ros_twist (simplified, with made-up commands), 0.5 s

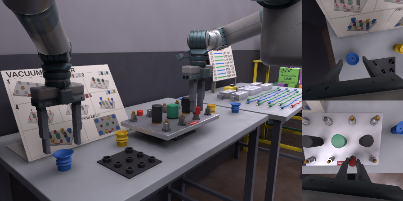R 389 -17 106, 0 -1 -100, -15 -99 1, 30. L 504 483 74, 0 0 -100, 0 -100 0, 80. Base. Camera -118 797 340, 66 -72 -21, -74 -68 0

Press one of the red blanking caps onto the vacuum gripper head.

right_twist: {linear: {x: 0.000, y: 0.000, z: -0.045}, angular: {x: 0.00, y: 0.00, z: 0.00}}
right_gripper: {position: 0.019}
left_twist: {linear: {x: 0.000, y: 0.000, z: 0.000}, angular: {x: 0.00, y: 0.00, z: 0.00}}
left_gripper: {position: 0.080}
cmd_vel: {linear: {x: 0.000, y: 0.000}, angular: {z: 0.000}}
